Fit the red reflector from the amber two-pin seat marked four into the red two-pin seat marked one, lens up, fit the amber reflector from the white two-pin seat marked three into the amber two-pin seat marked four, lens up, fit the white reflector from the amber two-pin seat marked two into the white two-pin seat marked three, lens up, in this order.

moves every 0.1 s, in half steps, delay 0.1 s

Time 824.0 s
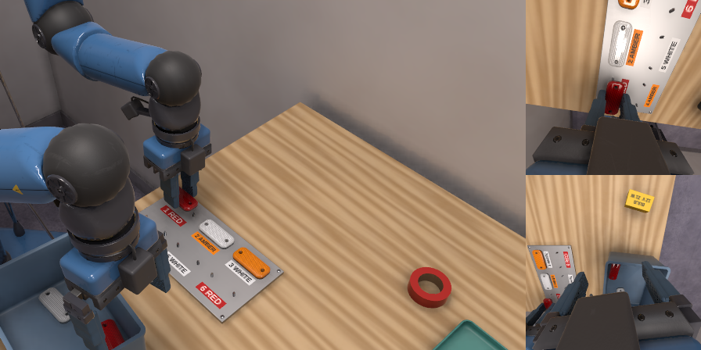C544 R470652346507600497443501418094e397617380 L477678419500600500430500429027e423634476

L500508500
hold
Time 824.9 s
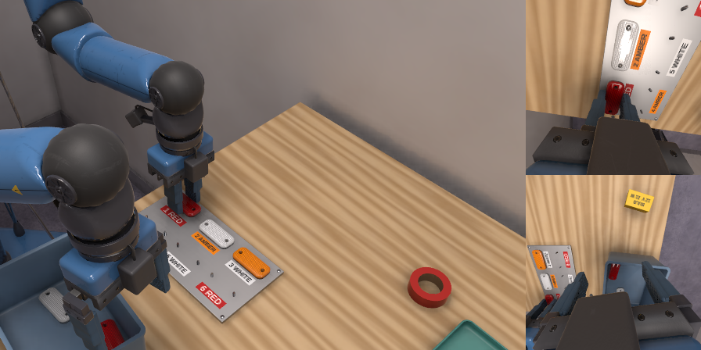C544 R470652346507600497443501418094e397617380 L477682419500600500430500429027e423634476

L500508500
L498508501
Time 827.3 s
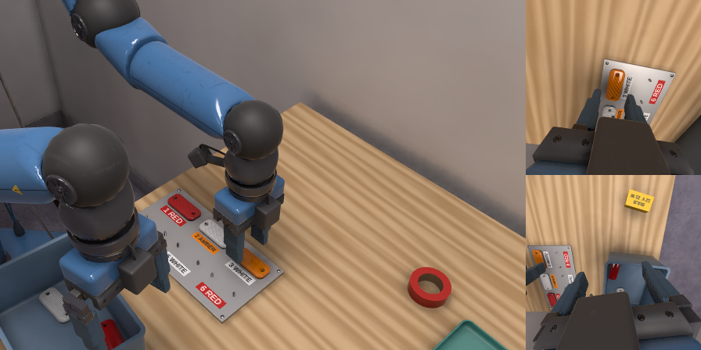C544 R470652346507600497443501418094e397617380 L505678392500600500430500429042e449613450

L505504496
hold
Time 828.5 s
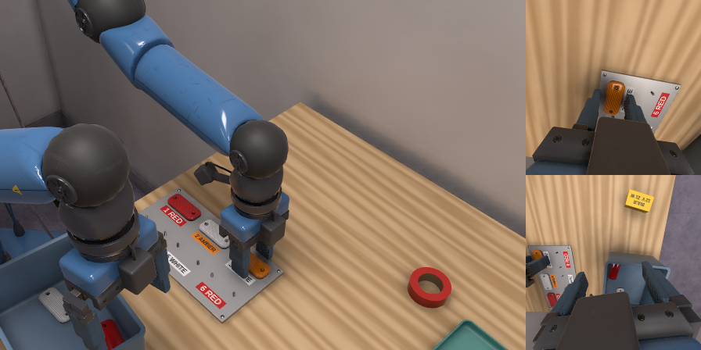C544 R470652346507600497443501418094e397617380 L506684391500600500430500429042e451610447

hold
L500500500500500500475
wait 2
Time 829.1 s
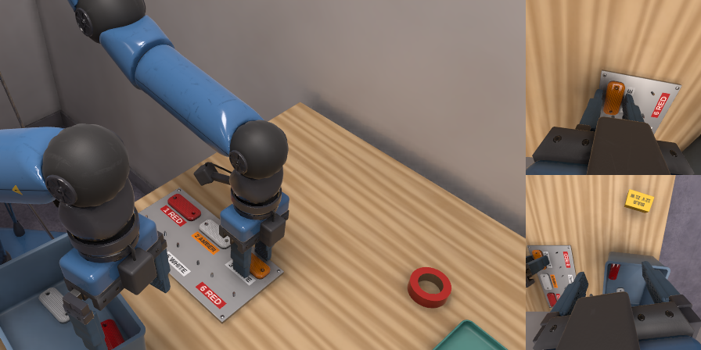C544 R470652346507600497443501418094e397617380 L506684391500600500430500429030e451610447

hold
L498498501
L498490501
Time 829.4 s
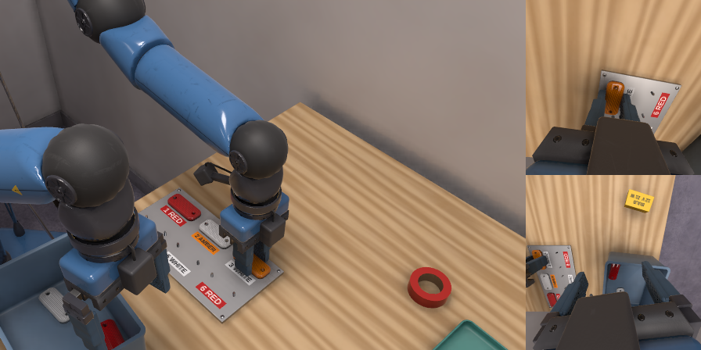C544 R470652345507600497443501418094e397617380 L506684391500600500430500429027e451610447

L498478501
L493460504
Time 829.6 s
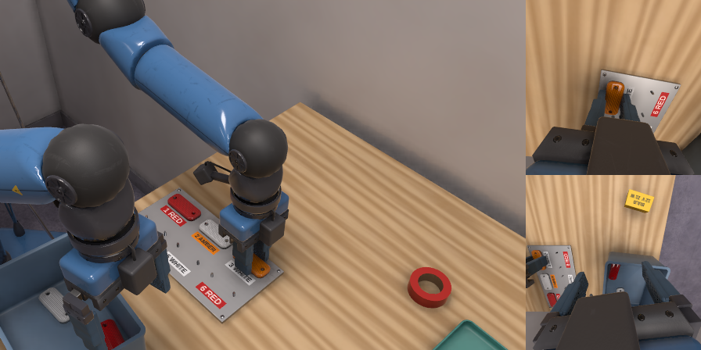C544 R470652345507600497443501418094e397617380 L506683391500600500430500429027e451610448

L479448510
L452458521
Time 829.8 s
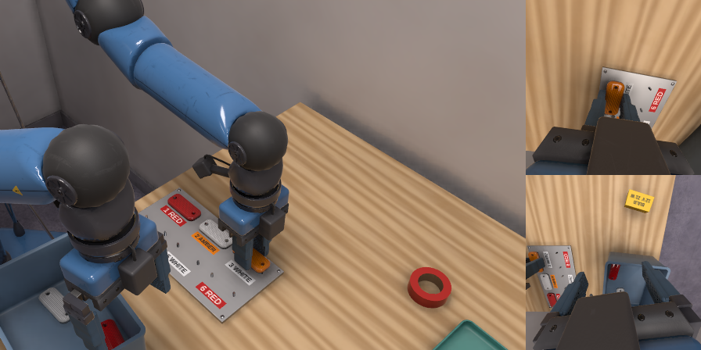C544 R470652345507600497443501418094e397617380 L505679391500600500430500429027e450612449

L424476531
L411490537
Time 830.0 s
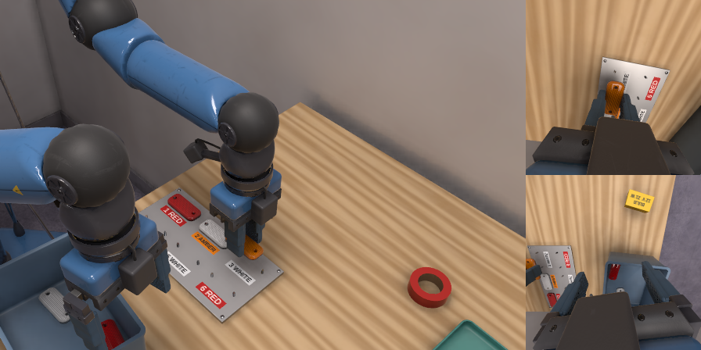C544 R470652346507600497443501418094e397617380 L501674393500600500430500429027e446617452

L411498540
L411502540
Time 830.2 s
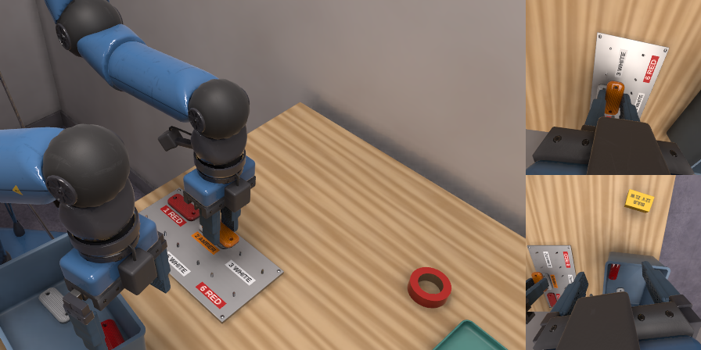C544 R470652346507600497443501418094e397617380 L491672398501600500430500429027e438623457

L415502536
L427510531
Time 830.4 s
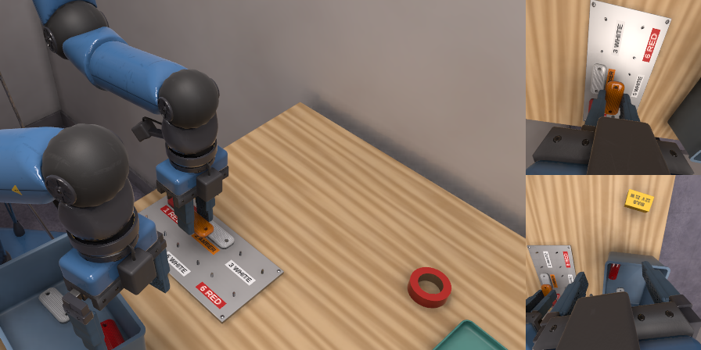C544 R470652346507600497443501418094e397617380 L481673402501600500430500429027e431628463

L440518525
L459526517
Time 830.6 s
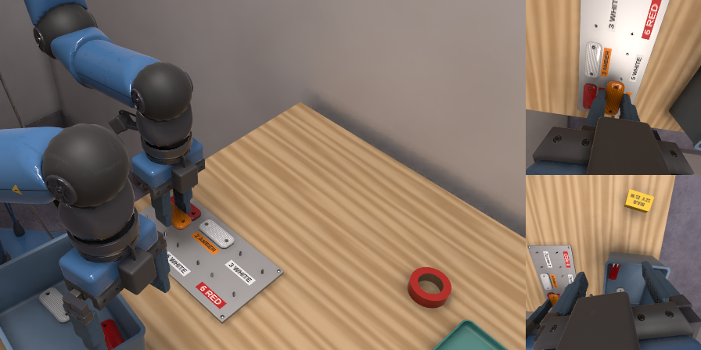C544 R470652346507600497443501418094e397617380 L473673406500600500430500429027e426631468

L477530510
L490526506
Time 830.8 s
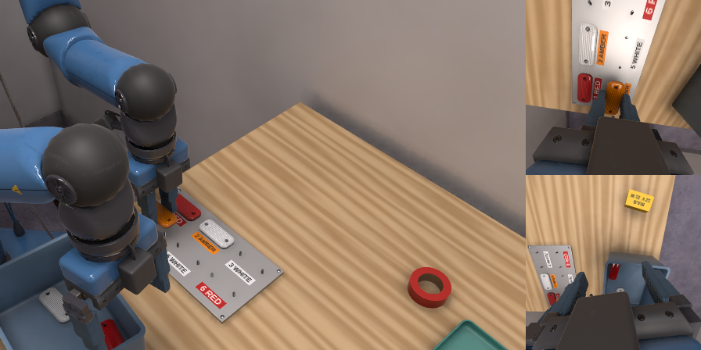C544 R470652346507600497443501418094e397617380 L468676408500600500430500429027e422633471

L497516503
hold
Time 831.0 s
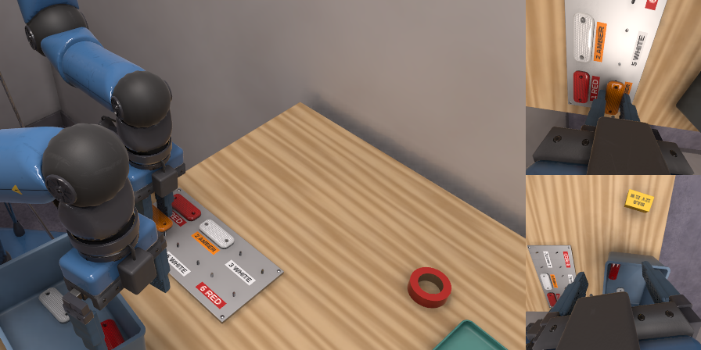C544 R470652346507600497443501418094e397617380 L467679408500600500430500429027e421634473

hold
hold
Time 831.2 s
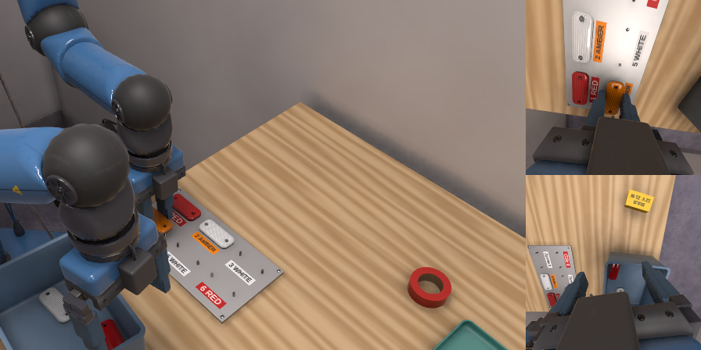C544 R470652346507600497443501418094e397617380 L467680408500600500430500429027e421634473

L500502500
L500506500
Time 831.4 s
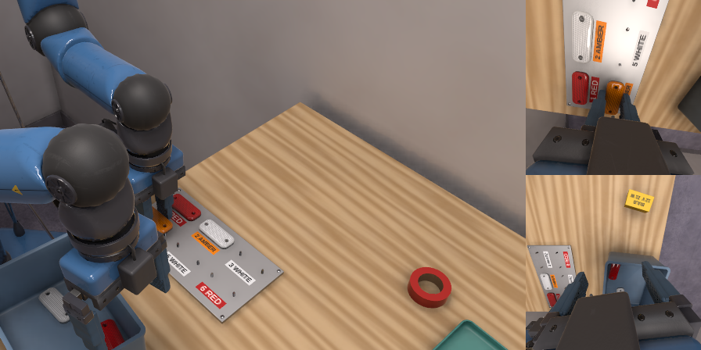C544 R470652346507600497443501418094e397617380 L467680408500600500430500429027e421634473

L500508500
L500508500
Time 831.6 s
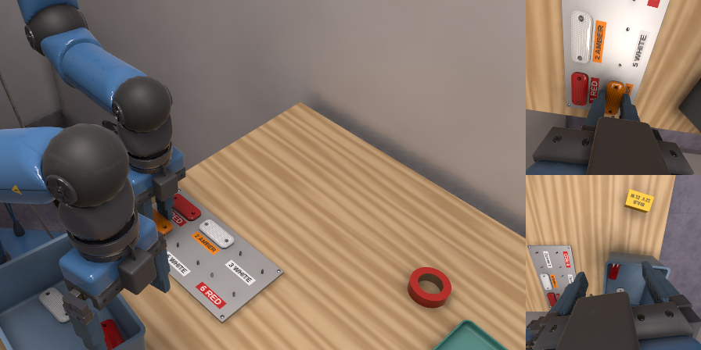C544 R470652346507600497443501418094e397617380 L467681408500600500430500429027e421634473

L500510500
L498510501
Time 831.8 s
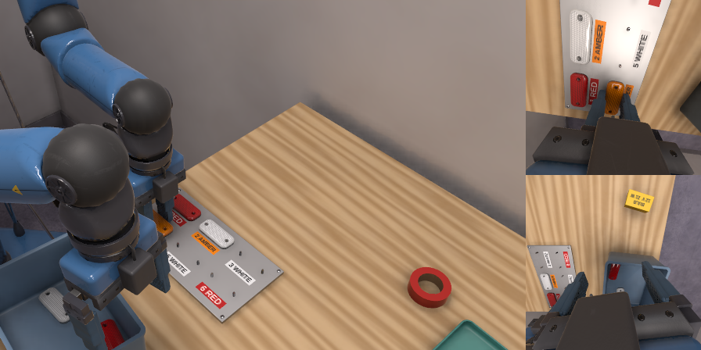C544 R470652346507600497443501418094e397617380 L467682408500600500430500429027e421634473

L498508501
L500508500
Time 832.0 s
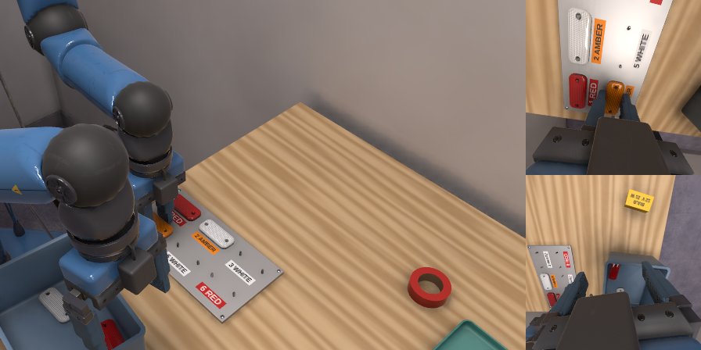C544 R470652346507600497443501418094e397617380 L467683409500600500430500429027e421634473

L500506500500500500515
hold
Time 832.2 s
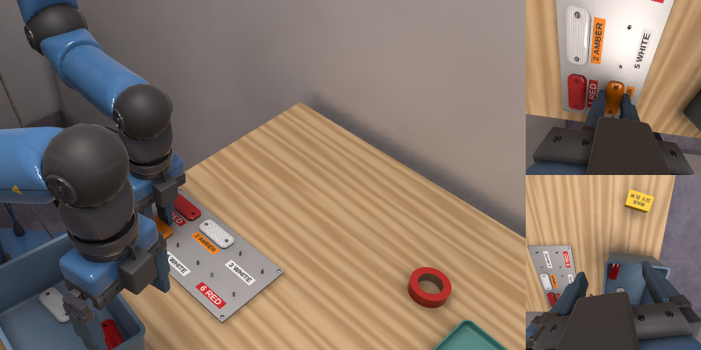C544 R470652346507600497443501418094e397617380 L467684409500600500430500429027e421634473

L500502500
hold
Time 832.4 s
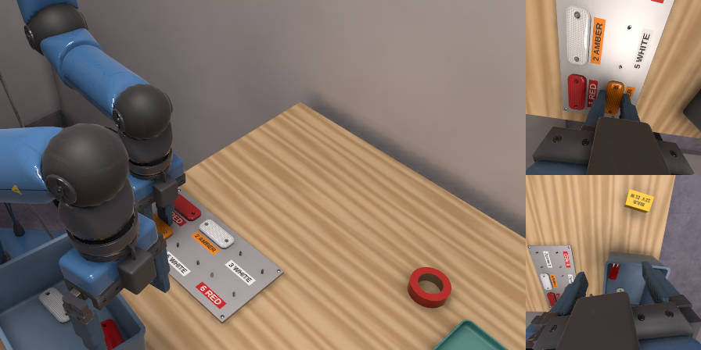C544 R470652346507600497443501418094e397617380 L467684409500600500430500429033e421634473

hold
hold
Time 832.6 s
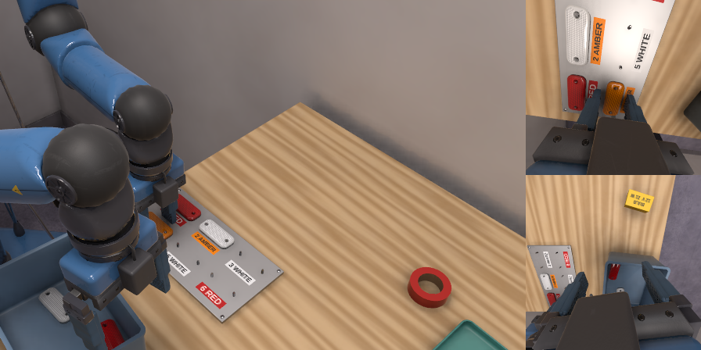C544 R470652346507600497443501418094e397617380 L467684409500600500430500429042e421634473

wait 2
L500490500
L502480499
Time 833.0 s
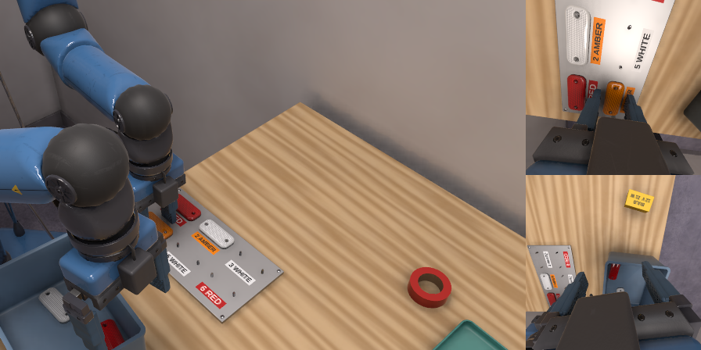C544 R470652346507600497443501418094e397617380 L467684409500600500430500429042e421634473

L514470498
L531466497
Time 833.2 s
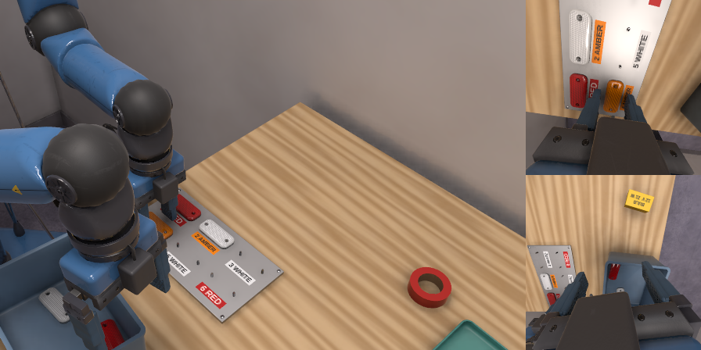C544 R470652346507600497443501418094e397617380 L467681408500600500430500429042e421634473

L554474493
L573488490
